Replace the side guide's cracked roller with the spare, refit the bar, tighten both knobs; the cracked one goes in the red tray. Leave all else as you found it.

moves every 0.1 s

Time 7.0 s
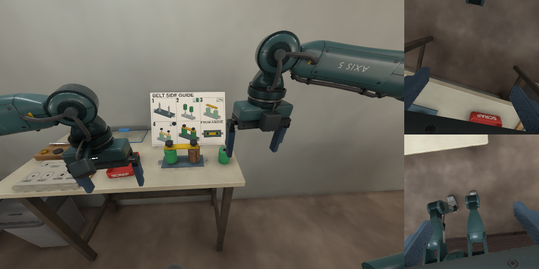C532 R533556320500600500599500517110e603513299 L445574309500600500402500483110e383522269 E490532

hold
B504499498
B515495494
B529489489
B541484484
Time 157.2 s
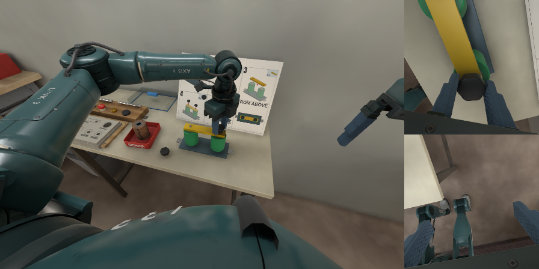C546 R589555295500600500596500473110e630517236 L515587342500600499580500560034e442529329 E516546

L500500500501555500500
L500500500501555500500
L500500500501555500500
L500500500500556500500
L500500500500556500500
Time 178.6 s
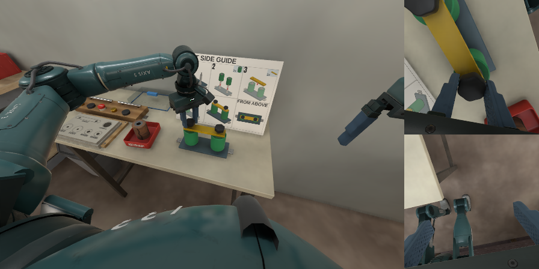C546 R589554295500600500596500473110e630517236 L489586349499600499418499443034e419538325 E516546

L500501500501555499500e500498500
L500501500501555499500
L500501500501556499500
L500501500500555500500
L500501500500551500500
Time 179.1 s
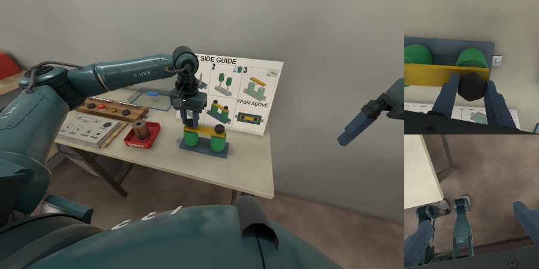C546 R589555295500600500596500473110e630517236 L489586349500600500413500550034e419538325 E516546

L500501500500545500500
L500501500500530500500
hold
L500500500500502500500
hold
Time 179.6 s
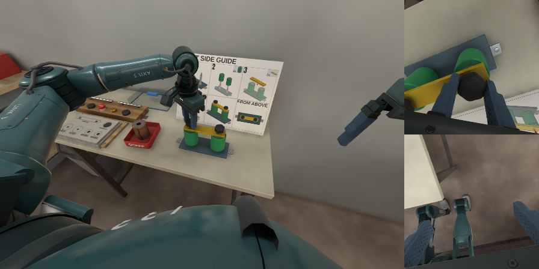C546 R589555295500600500596500473110e630517236 L489586349500600500436500577034e419538325 E516546

L500500500500500500510
L500500500500500500508
hold
hold
L500500500500498500500
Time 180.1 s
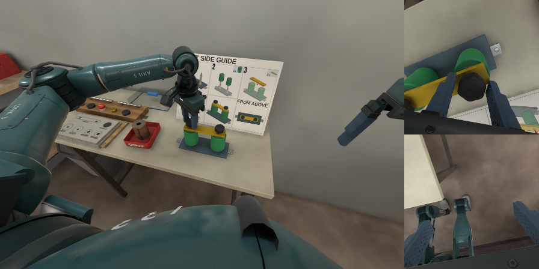C546 R589555295500600500596500473110e630517236 L489586349500600500436500577042e419538325 E516546

L500500500500485500500
L500500500500468500500
L500500500500455500500e499496500
L500500500500449499500
L500500500500445499500
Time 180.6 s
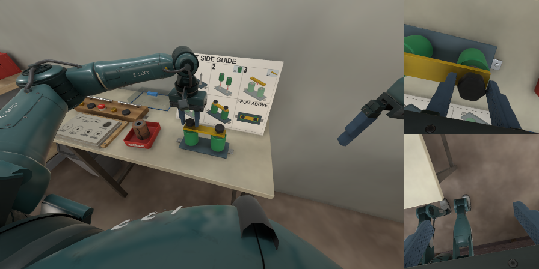C546 R589554295500600500596500473110e630517236 L489586349500600500401500516042e419537325 E516546

L500500500499444500500
L500500500499445500500
L500500500500445500500
L500500500500445500500
L500500500500445499500
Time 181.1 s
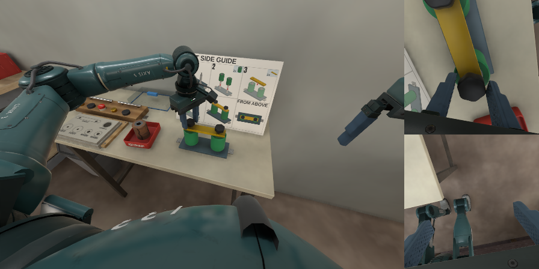C546 R589554295500600500596500473110e630517236 L489586349500600500437500423042e419538325 E516546

L500500500500445499500
L500500500499444500500e499496500
L500500500499444500500
L500499500500445500500
L500500500500445500500
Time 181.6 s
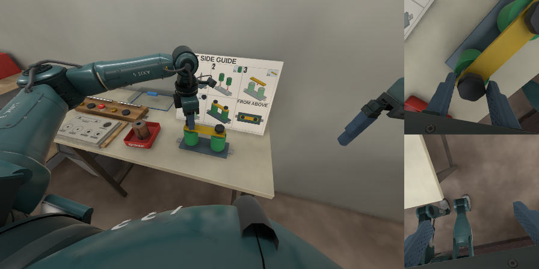C546 R589554295500600500596500473110e630517236 L489586349500600500535500406042e419537325 E516546

L500500500500444500500
L500500500500445500500
L500500500500445500500
L500500500500444499500
L500500500500444499500
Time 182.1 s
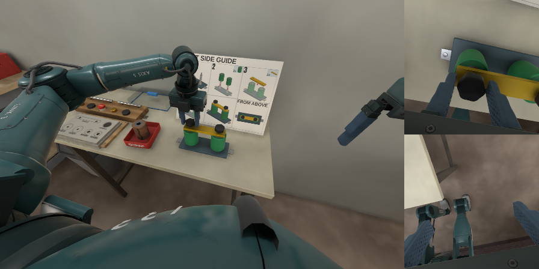C546 R589554295500600500596500473110e630517236 L489586349500600500599500483042e419538325 E516546

L500500500499445500500
L500500500499445500500e502497501
L500500500500445500500
L500499500500445500500
L500500500499449500500
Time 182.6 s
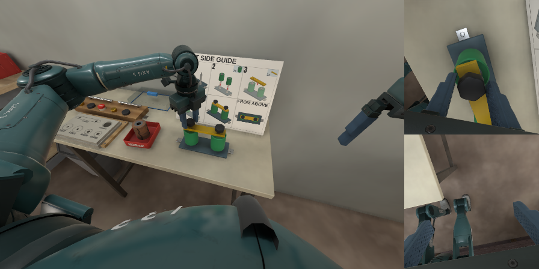C546 R589554295500600500596500473110e630517236 L489586349500600500565500576042e419537325 E516546

L500500500499455500500
L500500500500471500500
L500500500500488500500
hold
L500500500500500500460
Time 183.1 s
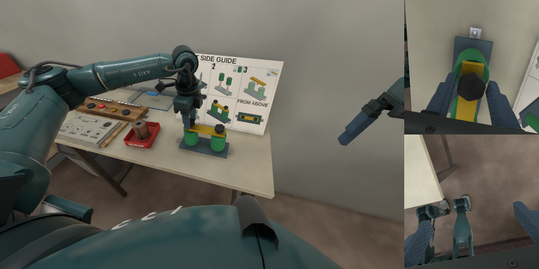C546 R589554295500600500596500473110e630517236 L489586349500600500534500594042e419537325 E516546

L500500500500501500460
L500500500500501500462
L500500500500500500500
L500500500500501500500
L500500500500514500500
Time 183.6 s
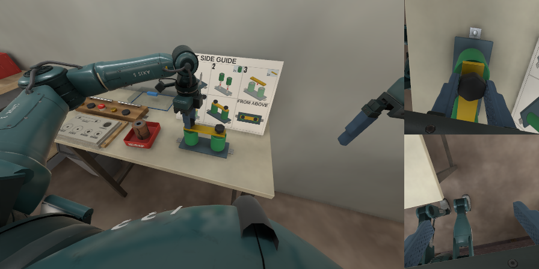C546 R589554295500600500596500473110e630517236 L489586349500600500538500593034e419537325 E516546

L500500500500532500500
L500500500500545500500
L500500500501552500500
L500500500501555500500e500498500
L500500500501555500500
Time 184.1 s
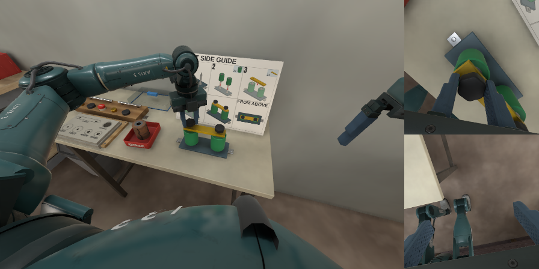C546 R589554295500600500596500473110e630517236 L489586349500600500596500528034e419538325 E516546

L500500500501555500500
L500500500500556500500
L500500500500556500500
L500500500501555500500
L500500500501555500500e499496500
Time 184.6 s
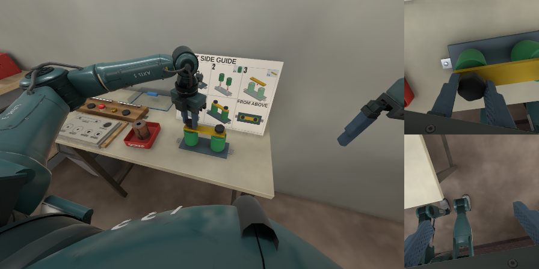C546 R589555295500600500596500473110e630517236 L489586349500600500573500431034e419538325 E516546

L500500500500556500500
L500500500500556500500
L500500500501555500500
L500500500501556500500
L500500500501556500500
